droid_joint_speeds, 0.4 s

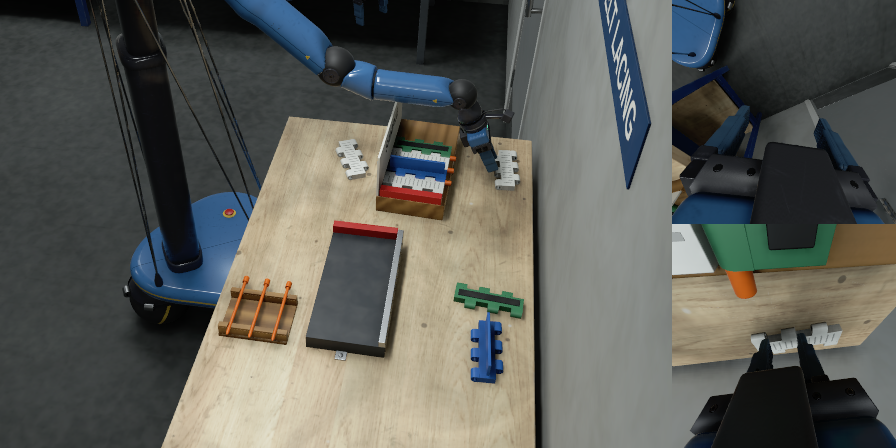R joints 35 44 47 4 -65 170, 658 -599 900, 39 -19 -90, 43 90 0, 37. L joints -9 33 84 1 -112 122, 618 124 971, 7 -3 -100, 92 39 6, 94. Torso joints 705. Base. Camera -269 -1932 2150, 25 69 -68, 94 -35 -1

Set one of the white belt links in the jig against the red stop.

[-0.04, 0.23, -0.65, -0.01, 0.42, 0.01, 0.67, 0.00, 0.00, 0.00, 0.00, 0.00, 0.00, 0.00, 0.000, 0.000, 0.000, 0.000]
